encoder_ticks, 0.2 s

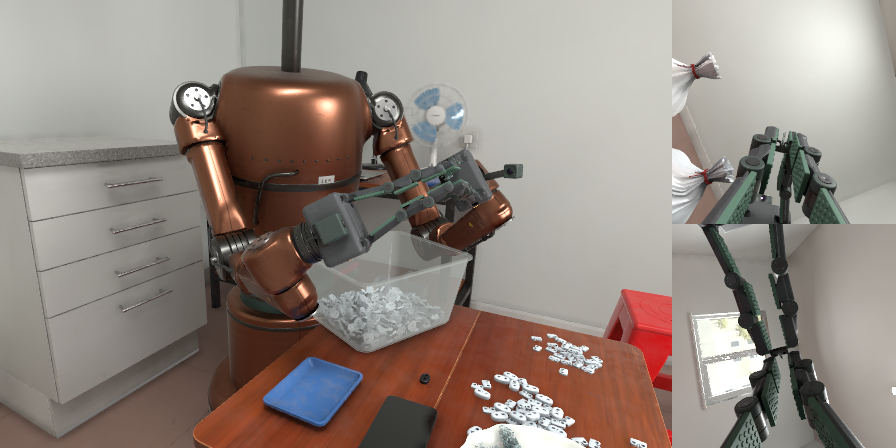R joints 41 -8 3 76 -69 51 158, 732 73 935, 40 77 49, -43 -31 85, 13. L joints 28 21 3 107 -100 34 11, 711 113 938, 75 -64 16, -45 -32 83, 17. Torso joints 205. Camera 1235 -217 1022, -93 28 -25, 28 96 2
2512,1959,2085,2911,1264,2627,3840,13,2365,2288,2080,3269,905,2437,2178,17,205

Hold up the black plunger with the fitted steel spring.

2517,1960,2085,2908,1264,2627,3841,17,2366,2288,2080,3269,905,2437,2177,10,205
